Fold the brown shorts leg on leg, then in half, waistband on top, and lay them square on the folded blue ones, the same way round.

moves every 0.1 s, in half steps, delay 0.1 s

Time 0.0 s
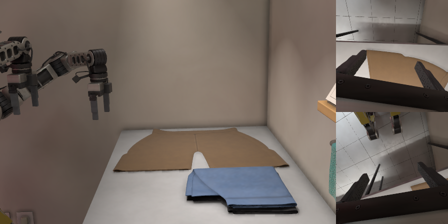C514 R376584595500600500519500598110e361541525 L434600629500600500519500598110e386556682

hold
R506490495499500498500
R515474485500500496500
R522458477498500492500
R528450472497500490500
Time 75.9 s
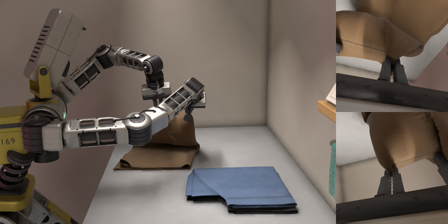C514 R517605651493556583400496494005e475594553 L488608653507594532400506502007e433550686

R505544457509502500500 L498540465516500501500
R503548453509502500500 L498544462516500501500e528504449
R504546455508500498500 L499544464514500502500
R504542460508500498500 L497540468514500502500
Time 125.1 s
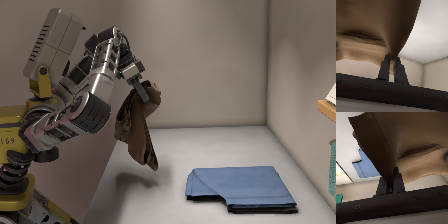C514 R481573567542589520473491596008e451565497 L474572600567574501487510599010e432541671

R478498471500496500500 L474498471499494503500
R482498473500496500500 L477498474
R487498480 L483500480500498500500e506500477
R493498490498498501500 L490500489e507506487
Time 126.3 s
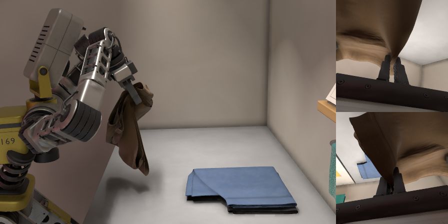C514 R476572560541589521470491595008e447567492 L469572594566575503484510598010e436543663

Le525530492
hold
hold
hold
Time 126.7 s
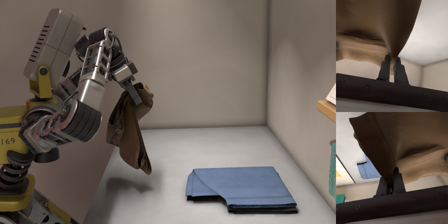C514 R476572560541589521470491595008e447567492 L469572594566575503484510598010e439547662

hold
B502500497
B511500485
B525499468
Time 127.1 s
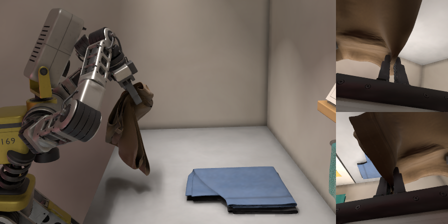C514 R477572559541589520472491596008e447567491 L470572593567575502486510598010e442547662

B538498452
L504502498 B546498442
B547498440
R499498498 B542498446
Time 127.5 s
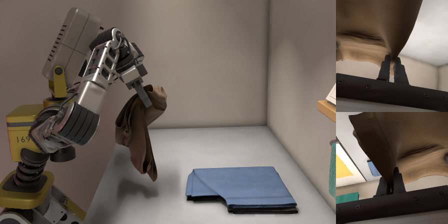C514 R488572546544589513488491599008e447567484 L487572580566575491502510599010e470547653

B532498458
R497498499 B519499475
hold
R497498504 L497498504
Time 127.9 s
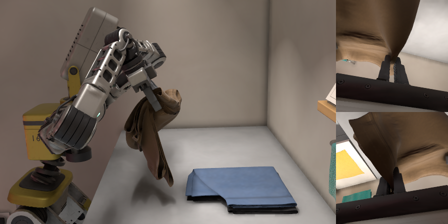C514 R493573538545589510496491600008e447568479 L494572572565575486510510599010e484547646

hold
hold
hold
L500498500
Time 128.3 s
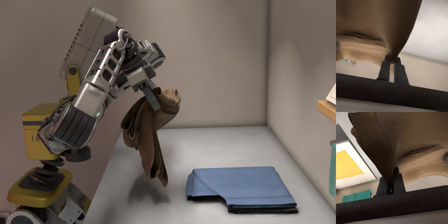C514 R492572538545589510496491600008e447567480 L494572572565575486510510599010e483547646

hold
hold
hold
hold
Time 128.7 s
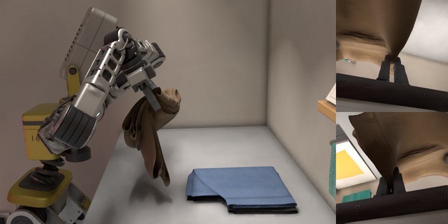C514 R492572538545589510496491600008e447567480 L494572572565575486510510599010e483547646

hold
hold
hold
hold
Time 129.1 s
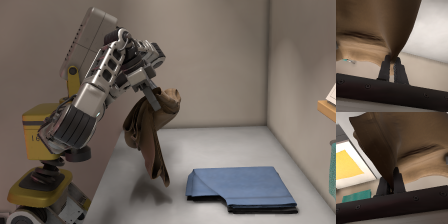C514 R492572538545589510496491600008e447567480 L494572572565575486510510599010e483547646

hold
hold
hold
hold
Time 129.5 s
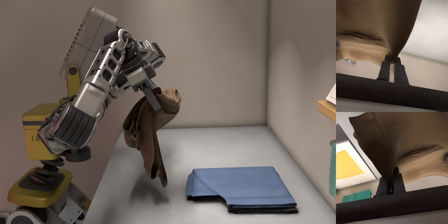C514 R492572538545589510496491600008e447567480 L494572572565575486510510599010e483547646

hold
hold
hold
hold
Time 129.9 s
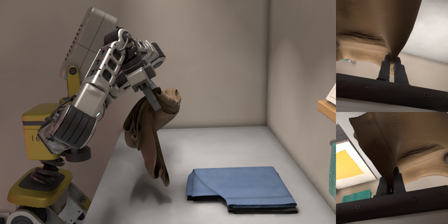C514 R492572538545589510496491600008e447567480 L494572572565575486510510599010e483547646

hold
hold
hold
hold
hold
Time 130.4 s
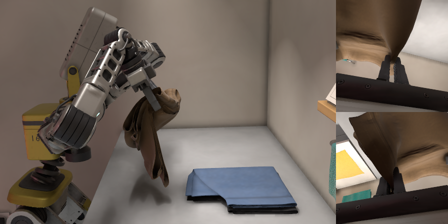C514 R492572538545589510496491600008e447567480 L494572572565575486510510599010e483547646

R507508501 L507508501e497494508
R517518502 L517518502e493488517
R523522501501500497500 L524522503499498498500e492486520
R525522500 L526522502e493490517
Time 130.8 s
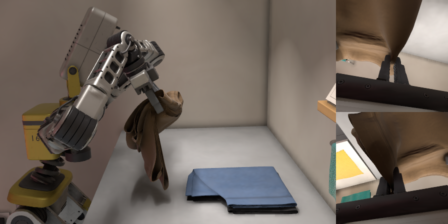C514 R496576539546588510496491600008e447569479 L497575573565574486509510599010e482545649

R528522501501500497500 L529522503499500498500e500500513
R533522503 L533522503
R538520500 L537520501
R542518498 L541518501
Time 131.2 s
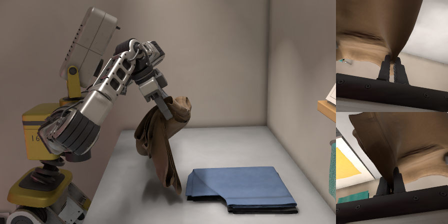C514 R503580539546588510495491599008e449571479 L504580573566574486510511599010e483547651

R545518499 L546518501
R547518500 L547518500
R549520499 L549520499
R549522499 L547522500
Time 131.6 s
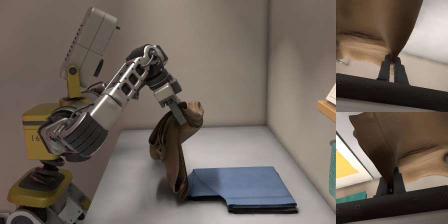C514 R513585539546588510495491599008e453573481 L514584573566574486510511599010e486551652

R549526499 L547526500
R547528500500500500500 L547528500498502501500
R547530500 L547532500
R547532500 L548534502498502501500
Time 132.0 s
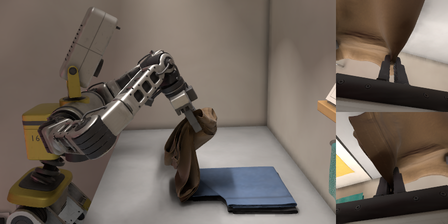C514 R524591539546588511495491599008e458576483 L525591573565574485510512599010e489556653

R546534498499500503500e517506511 L547534500498502501500
R546536498 L546536501498502501500
R546536501 L546536501498502501500
R545538499 L545536499
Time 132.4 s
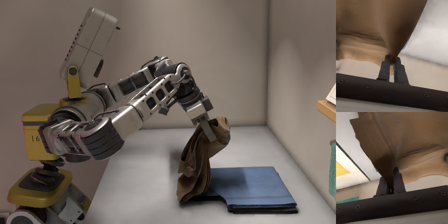C514 R534599539545589510495491599008e462578486 L535599573564575483512513598010e492562654

R542538498 L543538500498500501500
R542536498501500502500 L540538499
R541536501 L538538500498502501500
R540538499 L538538500
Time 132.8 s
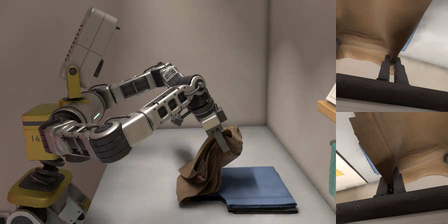C514 R543607539544589511495490599008e467581489 L544607573563575481512514598010e494568654

R538536500498500501500 L538536500498500501500
R538534498499500503500 L538536500499500503500
R536532499 L536534499
R533534499499502503500 L534530500499502503500
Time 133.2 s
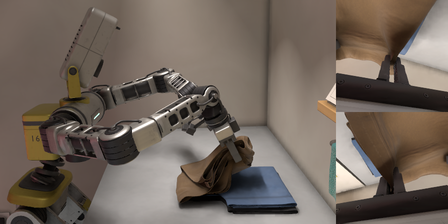C514 R552615539542590511495490599008e471584493 L553615573562576481512515598010e496574652

R531530499499502503500 L530530502499502503500
R530528500499500503500 L530528500499500503500
R529526499499500503500e517502520 L527526500499500503500
R527522500501500502500 L525524500499500503500
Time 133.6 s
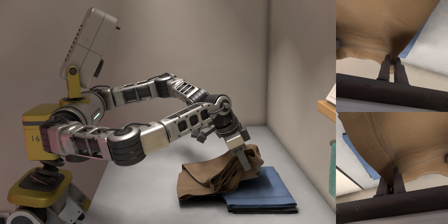C514 R558622539540591510496491599008e475586498 L559621573560577480513516598010e497578650

R522520500501500502500 L523522501499500503500
R518520500 L521518501
R512510501 L511510499
hold
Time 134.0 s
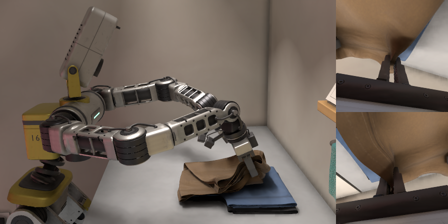C514 R562626539539591511496490599008e477587501 L563625573559578479513516598010e497581648

hold
hold
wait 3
R506504499 L507504501
R512510498499502503500 L513508500499500503500
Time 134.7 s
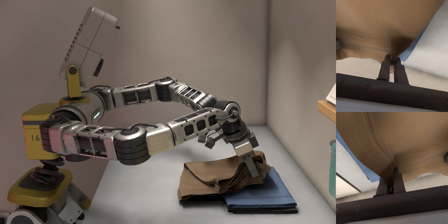C514 R562625539539591511496490599008e477588501 L563625573559578479513516598010e497581648

R518514500 L516514501
R518514500499500503500 L519514501499500503500
R521516501498500501500 L521516501
R524518499496502502500 L522516500501500502500
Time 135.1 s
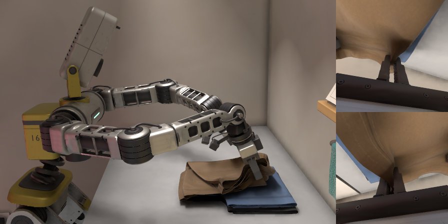C514 R566628539537592510496491599008e480588506 L567628573557579479512517598010e497583645

R525518500497502504500 L524518499501500502500
R524518499 L522518500499500503500
R522516500498500501500 L521516501499500503500
R521516501498502501500 L520516499
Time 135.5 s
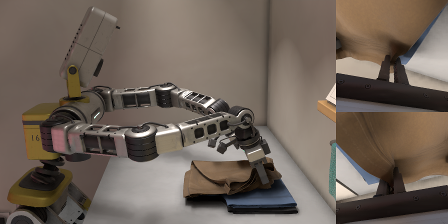C514 R571632538535593509497492600008e484589512 L572631573556580479512517598010e497586641

R520516499496502502500 L518516500501500502500
R517516498 L515514499
R511512499 L509510500
L504508500500500500500
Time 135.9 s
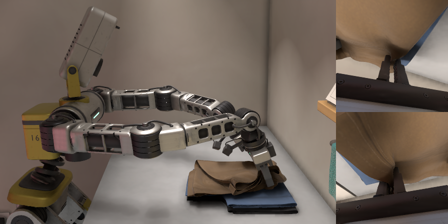C514 R574634539534594507498493600008e486590518 L575634573555581479512517598010e496588638

hold
hold
hold
R503502492499502498524
R502496487496502497500
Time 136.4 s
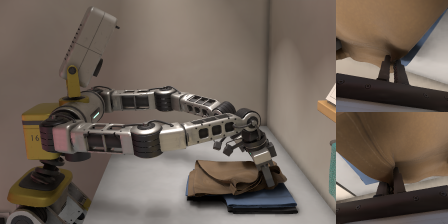C514 R574634539534594507498493600014e486590517 L575634573555581479512518598010e496588638

R501490484495502496500
R500488482494502497497 L503504501
R500492478494502497490
R501496479492502497500
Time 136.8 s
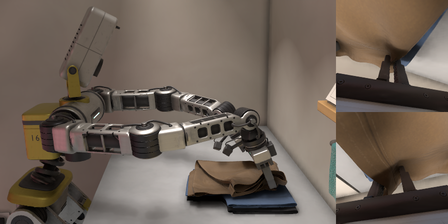C514 R574632535536593503499497600022e485589514 L575634573555581479512518598010e496588638

R501500484495502498509
R502502495
hold
hold
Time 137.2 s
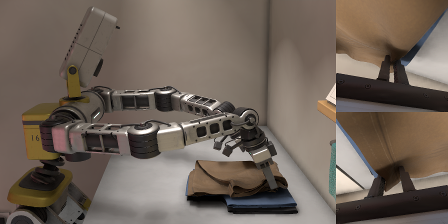C514 R574631532538593500500500600032e484588514 L575634573555581479512518598010e496588638

hold
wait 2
R501504488
R500506475499500498500
R501506468
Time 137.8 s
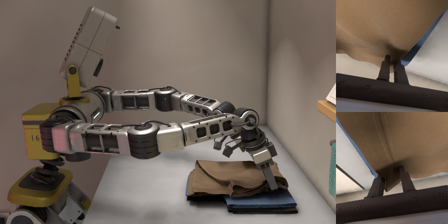C514 R574632530538593500500500600032e484589512 L575634573555581479512518598010e496588638

R501504468501500497500
R500502466
R499502464499500498500
R501502463499500498500e490494485
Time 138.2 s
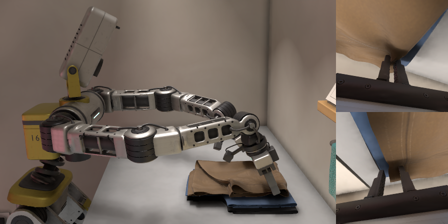C514 R574632523539592500500500600032e482590509 L575634573555581479512518598010e496588638

R502500465
R499496469
R494492476
R490480480
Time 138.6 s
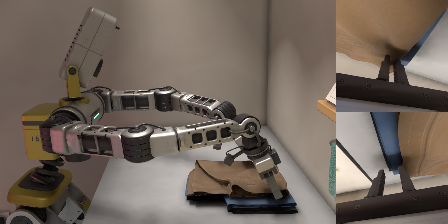C514 R574631516540592500500500600032e481589506 L575634573555581479512518598010e496589638

R486466482
R484454486499500503500
R479448490500500504500
R478450496500500504500
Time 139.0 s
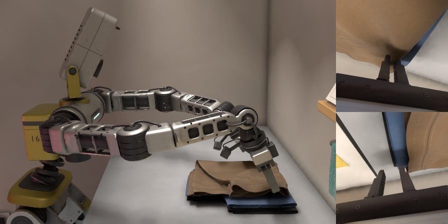C514 R570622513539592500500500600032e478585503 L575634573555581479512518598010e496589638

R478454500501500506500
R473456505502498508500
R468456508502496508500
R463456508502496508500
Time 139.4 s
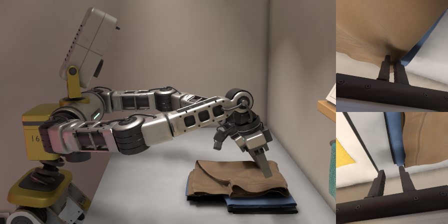C514 R564612514534594501499499600032e477580501 L575634573555581479512518598010e496589638

R460456510500498509500
R456456511501498511500
R455458512503498510500e485474488
R452460512503496510500
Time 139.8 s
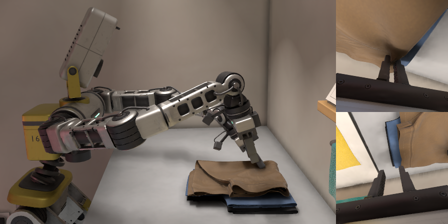C514 R554602516528596503497498600032e474575499 L575634573555581479512518598010e496588638

R450462512501496511500
R451468514501496511500
R453472513502498508500
R454476515502498508500
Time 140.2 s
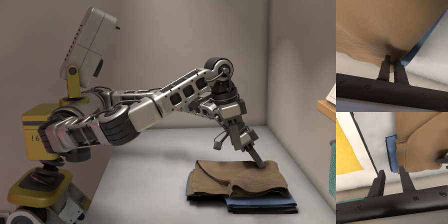C514 R543595519521598504494497600032e470572496 L575634573555581479512518598010e496588638

R455478517502496508500
R454482520502496508500
R454482520502496508500e483484489
R454484524502496508500e478474489
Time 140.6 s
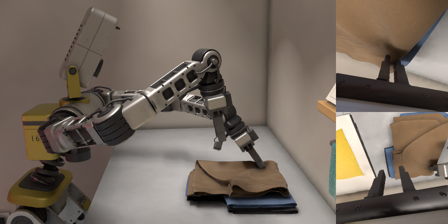C514 R533590523516599506492495600032e467570493 L575634573555581479512518598010e496588638

R454486524502496508500e477474490
R453488527502496508500e480478492
R457492525502496508500e480482492
R472496515e488488495
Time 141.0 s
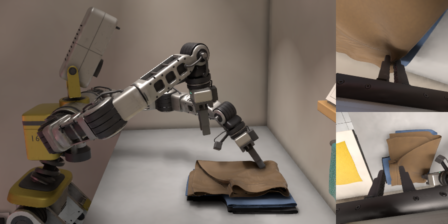C514 R523587529511599507489494599032e462565491 L575634573555581479512518598010e496588638

hold
hold
hold
hold
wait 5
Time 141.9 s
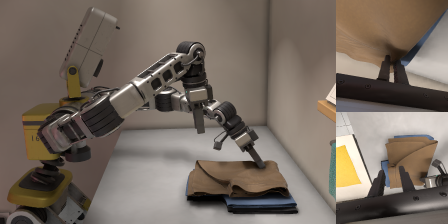C514 R521587529510599508489494599032e462565491 L575634573555581479512518598010e496588638

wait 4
L500500504501500502500
L499496507
L500494509501500502500
L498492510501500502500
L498494505501500502500
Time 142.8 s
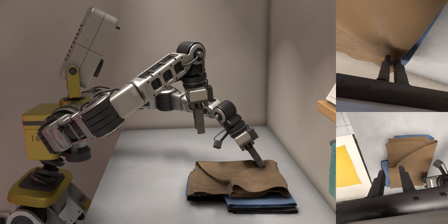C514 R522587529510599508489493599032e462565491 L575633574554582479512518598010e496587639

hold
hold
hold
L499496507500500500524
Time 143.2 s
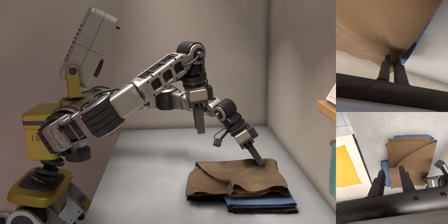C514 R522587529510599508489493599032e462565491 L575632575553582479512517598010e496587639

L498490514
L499486521
L499486521500498500500
L500488525501498502500
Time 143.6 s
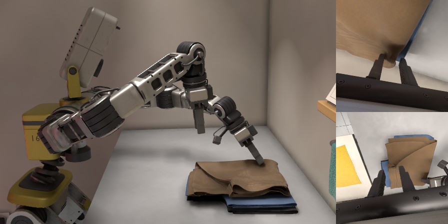C514 R522587529510599508489493599032e462565491 L575630578553582479511517598034e497586644

L498486530
L495484530501500502500
L494482528502498504500
L489478522503498505500
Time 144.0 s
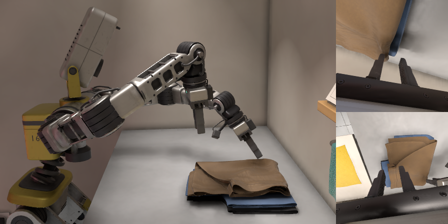C514 R522587529510599508489493599032e462565491 L574627584552583480510517598034e497583650

L483470515504500507500
L479462516504502507500
L473458514505502509500
L469454514505500509500
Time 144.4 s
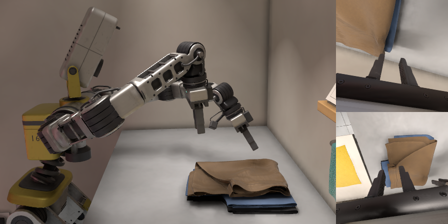C514 R522587529510599508489493599032e462565491 L570620588548586482510515598034e497578653

L466454513503500510500
L465454511503502510500
L462456509505502509500
L458460506505502509500
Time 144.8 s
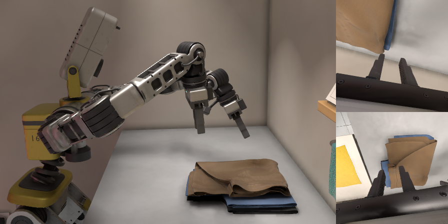C514 R522587529510599508489493599032e462565491 L563610590542589484510513599034e496572655

L454460503503502510500
L452458503504504512500
L449460502504504512500
L447462503504504512500
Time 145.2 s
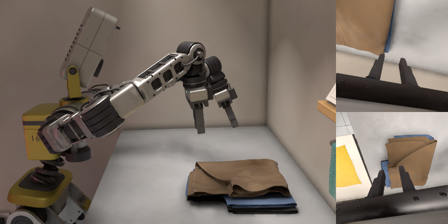C514 R522587529510599508489493599032e462565491 L552601591535593486511510599034e494567657

L447466503504502512500
L451468501504502512500
L452472498504504512500
L453478497505506509500
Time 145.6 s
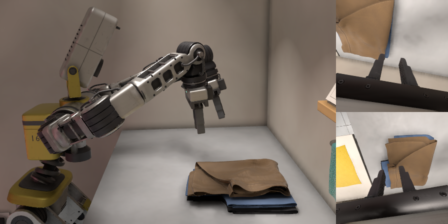C514 R522587529510599508489493599032e462565491 L541593592527596488512509599034e492563658

L455480496504506507500
L454480494502504508500
L453484493503504510500
L455486492503506510500
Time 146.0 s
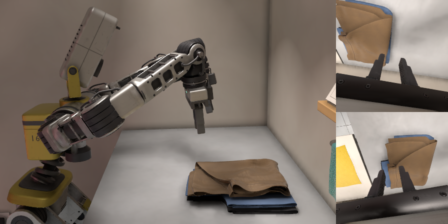C514 R522587529510599508489493599032e462565491 L531589591521597489516508599034e491560658

L459488490502506508500
L477494494
L492500497
hold
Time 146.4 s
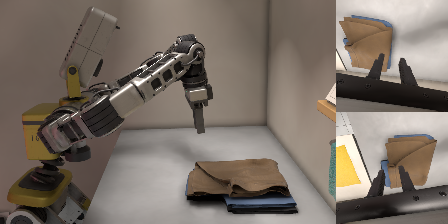C514 R522587529510599508489493599032e462565491 L524587589516598490518507598034e490559657

hold
R488496499501500497540 L488496504500500500540
R476494497500500496540 L477494508499500498540
R465490493502500495540 L465490511500500496540
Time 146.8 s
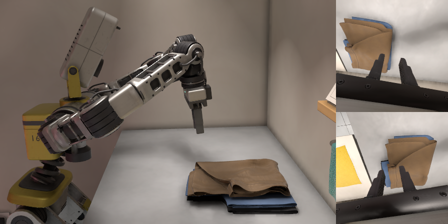C514 R519587529512599508489494599064e460565489 L522586590517598490518507598063e490559659

R461490493502500495540 L461490511500500496540
R457488491501500493537 L457488513501500497536
R455486492501500493500 L456488514499500498500
R457488491501500493500 L457488513498500496500
